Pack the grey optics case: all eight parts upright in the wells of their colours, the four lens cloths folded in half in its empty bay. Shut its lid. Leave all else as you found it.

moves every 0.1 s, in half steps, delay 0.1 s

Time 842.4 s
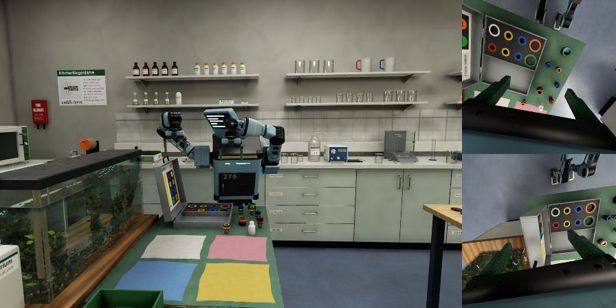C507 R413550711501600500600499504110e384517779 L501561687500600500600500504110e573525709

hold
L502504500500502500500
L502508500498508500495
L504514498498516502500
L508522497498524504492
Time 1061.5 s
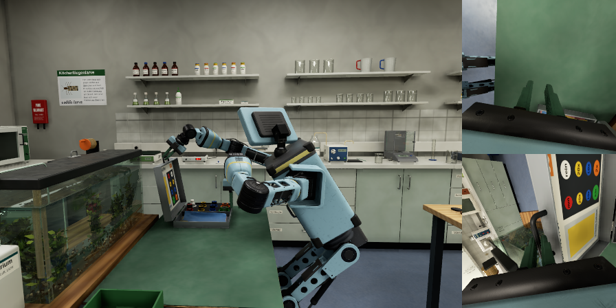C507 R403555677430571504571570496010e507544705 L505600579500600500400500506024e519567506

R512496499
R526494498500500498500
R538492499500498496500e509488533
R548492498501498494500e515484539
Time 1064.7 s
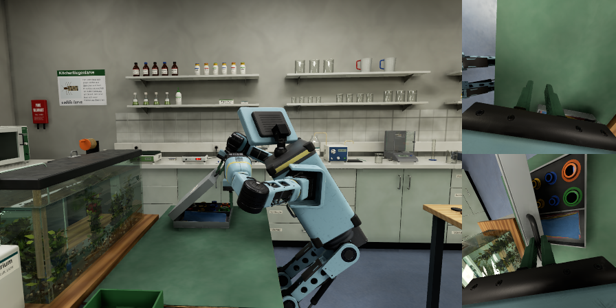C507 R484580672452588503587548495010e524549745 L505600579500600500400500506024e519567506

R546558502499500490500e505516512
R542558502499500492500
R540560503499502492500
R536560503501502492500
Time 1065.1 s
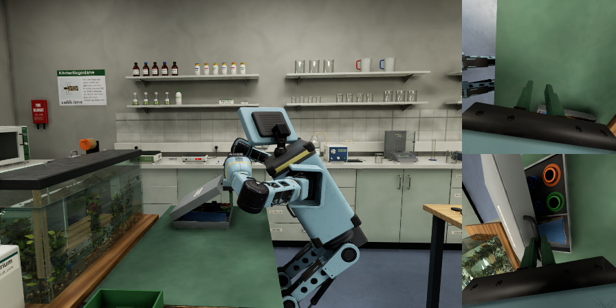C507 R494593671457590502590543495010e524553747 L505600579500600500400500506024e519567506

R532560501501502492500
R528560502499502492500
R526560502497502492500
R522560502499502494500e496526502
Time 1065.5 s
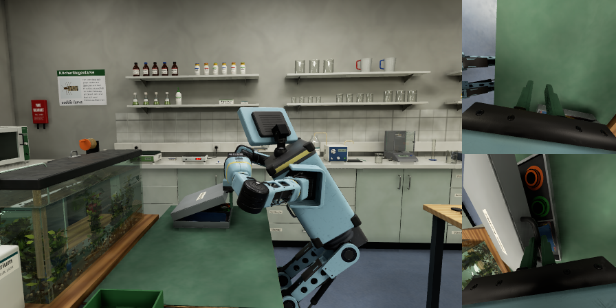C507 R501606671461592502592539495010e523560747 L505600579500600500400500506024e519567506

R518556502499502494500
R514552503499502494500
R512546503499502494500
R508540501499502494500
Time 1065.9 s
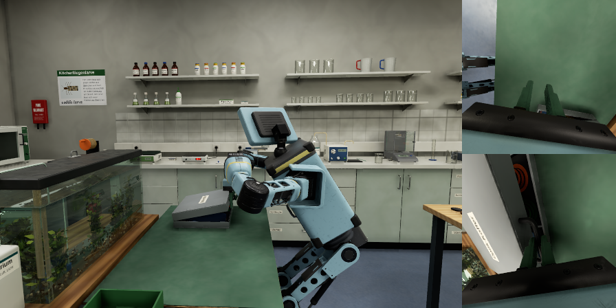C507 R504618671465594502593535495010e522566747 L505600579500600500400500506024e519567506

R506534501
R504528502
R502522502500502496500
R500510502
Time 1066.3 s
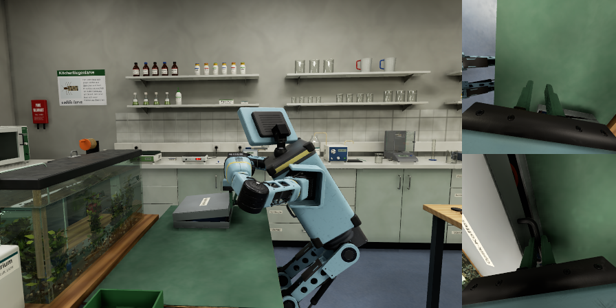C507 R506624671467594502594533495010e521570747 L505600579500600500400500506024e519567506

R500504502
hold
hold
R500504502
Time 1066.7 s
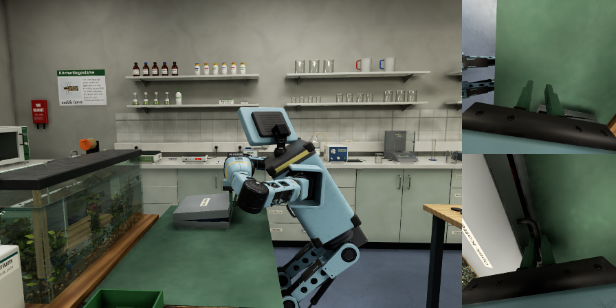C507 R506624671467594502594533495010e521570747 L505600579500600500400500506024e519567506

R502510502
R502516502
R502516502498502496500
R502516502
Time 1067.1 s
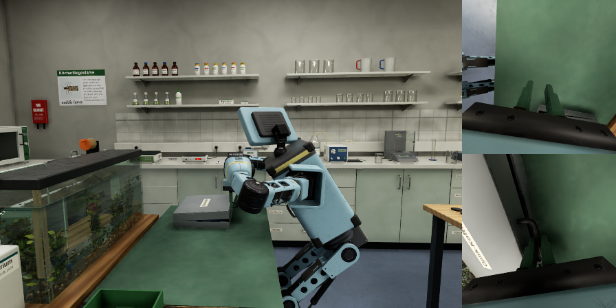C507 R506627671468595502595532495010e522572747 L505600579500600500400500506024e519567506

R502516502500502498500
R502514502
R502512502500502498500
R502510502
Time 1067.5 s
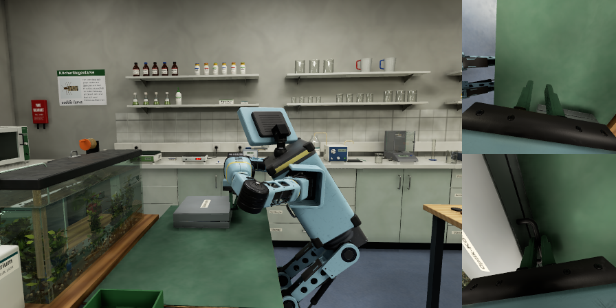C507 R507630671468595502595532495010e521574747 L505600579500600500400500506024e519567506

R502508502
R500508502e500496500
hold
hold
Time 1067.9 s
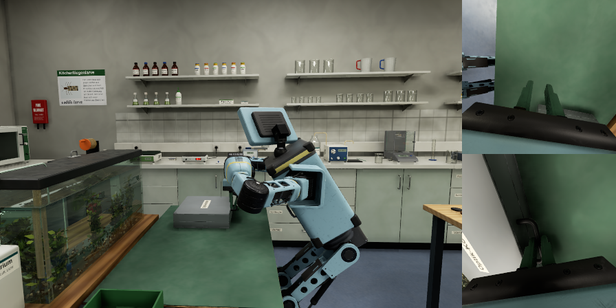C507 R507631671468595502595532495010e521573747 L505600579500600500400500506024e519567506

R502506502500502496500
hold
hold
R500506502500502498510
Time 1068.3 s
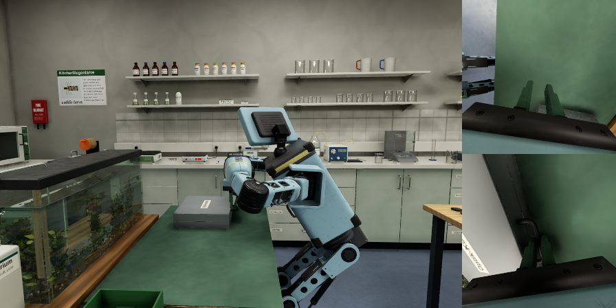C507 R507631671469595502595531495010e521573747 L505600579500600500400500506024e519567506

hold
hold
hold
R500498498
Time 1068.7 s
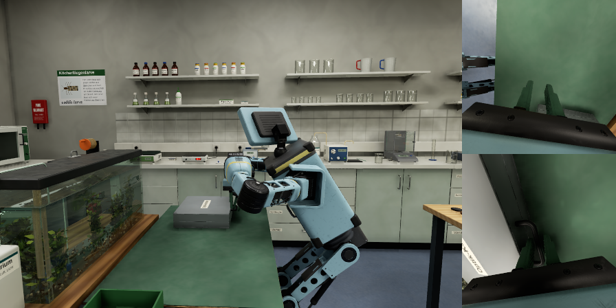C507 R507632671470595502595530494020e522574747 L505600579500600500400500506024e519567506

R500490500
R502480500
R502466500500500498500
R504456498499498494500
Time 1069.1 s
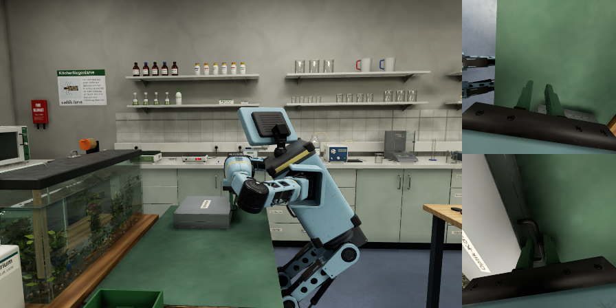C507 R507628671470595502595530494020e522571747 L505600579500600500400500506024e519567506

R504446500499500492500
R502436500499500492540 L500500500500500500540
R500424500499500492540 L500500500500500500540
R500420500499500490540 L500500500500500500540
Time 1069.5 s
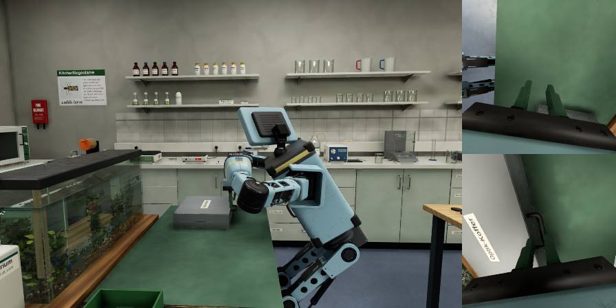C507 R508613671476597501597524494035e522563748 L505600579500600500400500506044e519567506

R500424500501500490540e504456498 L500500500500500500540
R500434500501500490540e504460496 L500500500500500500540
R500456500499500494540e504474498 L500500500500500500537e500496498
R500474500500500496532 L500500500e502496498
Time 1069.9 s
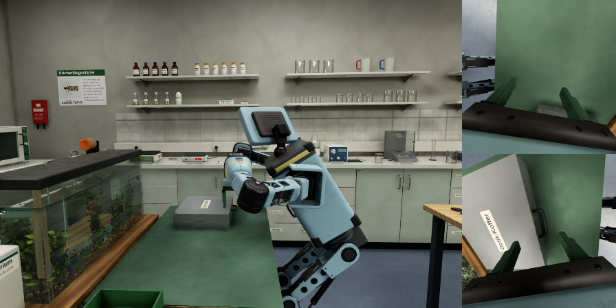C507 R508599671483598501598517494093e523555747 L505600579500600500400500506102e519566506

R500486500 Le502496498
hold
hold
hold
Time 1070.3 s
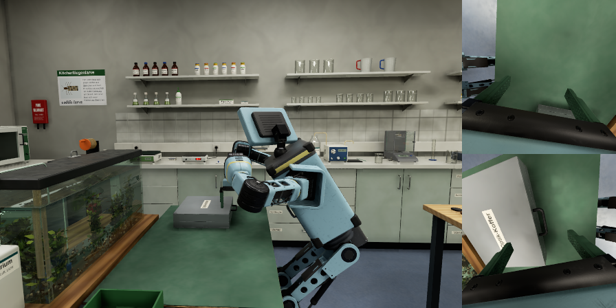C507 R508598671483599501598517494110e523554747 L505600579500600500400500506110e519566506

hold
hold
hold
hold
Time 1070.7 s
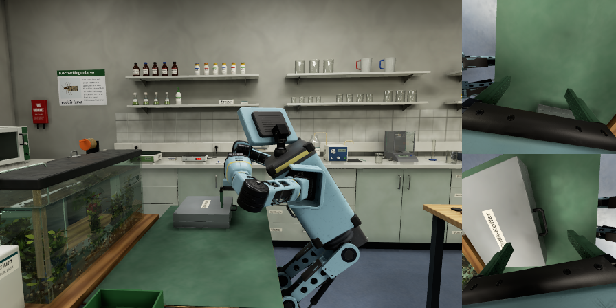C507 R508598671483599501598517494110e523554747 L505600579500600500400500506110e519566506

hold
hold
